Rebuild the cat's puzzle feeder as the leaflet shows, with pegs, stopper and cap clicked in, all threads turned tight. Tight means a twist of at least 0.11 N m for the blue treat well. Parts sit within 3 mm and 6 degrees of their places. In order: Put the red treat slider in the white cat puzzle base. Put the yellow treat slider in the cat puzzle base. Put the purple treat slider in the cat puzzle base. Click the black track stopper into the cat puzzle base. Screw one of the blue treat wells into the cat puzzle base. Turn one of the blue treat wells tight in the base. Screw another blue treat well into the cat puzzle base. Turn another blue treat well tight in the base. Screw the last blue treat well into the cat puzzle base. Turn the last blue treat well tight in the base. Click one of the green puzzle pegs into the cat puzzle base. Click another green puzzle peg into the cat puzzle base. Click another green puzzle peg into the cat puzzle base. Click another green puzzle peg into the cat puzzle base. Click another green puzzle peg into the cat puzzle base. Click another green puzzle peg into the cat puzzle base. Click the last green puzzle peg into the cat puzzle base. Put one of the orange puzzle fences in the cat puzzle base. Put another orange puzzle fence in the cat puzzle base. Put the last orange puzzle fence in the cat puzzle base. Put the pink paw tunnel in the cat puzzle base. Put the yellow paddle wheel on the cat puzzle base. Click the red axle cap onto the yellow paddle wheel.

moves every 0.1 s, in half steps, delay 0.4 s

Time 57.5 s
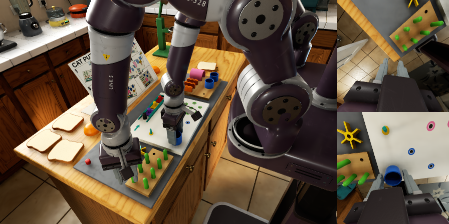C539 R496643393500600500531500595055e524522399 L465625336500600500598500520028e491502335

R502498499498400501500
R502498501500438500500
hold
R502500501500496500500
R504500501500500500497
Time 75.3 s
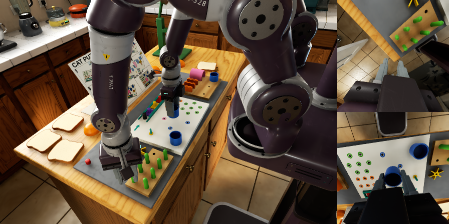C539 R494632416500600501466501406045e528513416 L465625336500600500598500520028e491502335

hold
hold
hold
hold
hold
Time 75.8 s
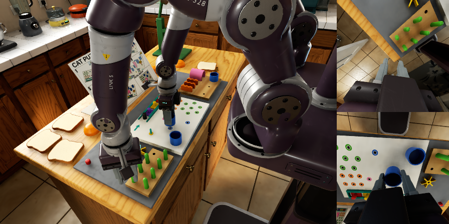C539 R491637412500600500478500402045e524518413 L465625336500600500598500520028e491502335

hold
hold
R502508501
R501518502
R501524504
R503524503
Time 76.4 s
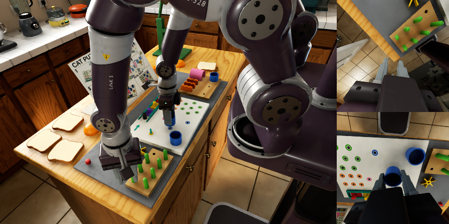C539 R491637412500600500478500402045e524518413 L465625336500600500598500520028e491502335

R502518501
R502512501
hold
R502502501
hold
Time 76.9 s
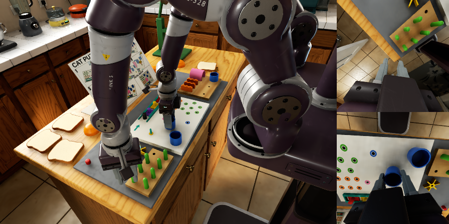C539 R491642412500600500478500402045e522522413 L465625336500600500598500520028e491502335

hold
R502502501498546501500
R502502499500592500500
R502502501500610500500
R502502501501610502500
R502502501501610502500
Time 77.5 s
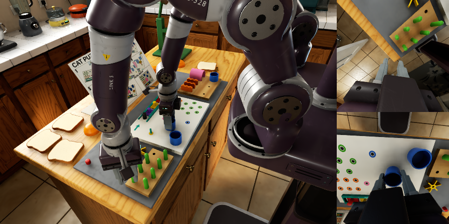C539 R491643412500600501474501403045e522524413 L465625336500600500598500520028e491502335

R502502501500612500500
R502502501502612499500
R502502501502612499500
R502502501502612499500
R502502501502610499500
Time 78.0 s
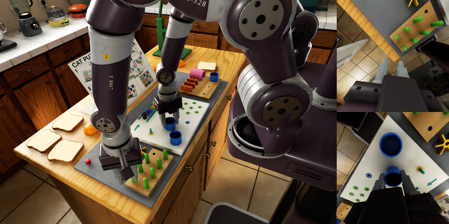C539 R491643412500600500404500470045e522524413 L465625336500600500598500520028e491502335

R504502501502612499500
R504502501502612499500
R504502501502612499500
R504502501502610499500
R504502501501610498500
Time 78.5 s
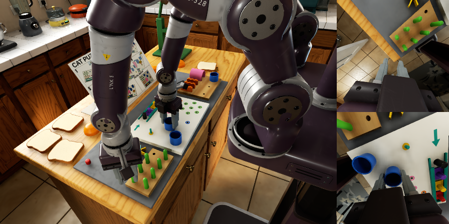C539 R491643412499600499426500567045e522524413 L465625336500600500598500520028e491502335

R504502501501612498500
R504502501501612498500
R504502501501612498500
R504502501501612498500
R504502499501612498500
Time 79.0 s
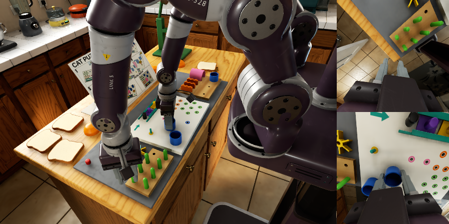C539 R491643412499600500519501598045e522524413 L465625336500600500598500520028e491502335

R504502499501612498500
R504502499499610498500
R504502499499610498500
R504502499499612498500
R504502499499612498500
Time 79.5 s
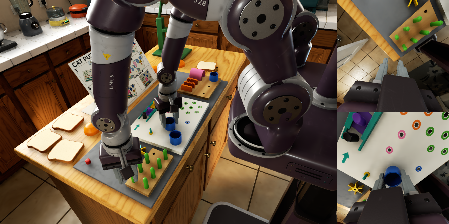C539 R491644412499600500594501533045e522524413 L465625336500600500598500520028e491502335

R504502499499612498500
R504502499499612498500
R504502499499604498500
R502502499499564498500
R502502499499524498500
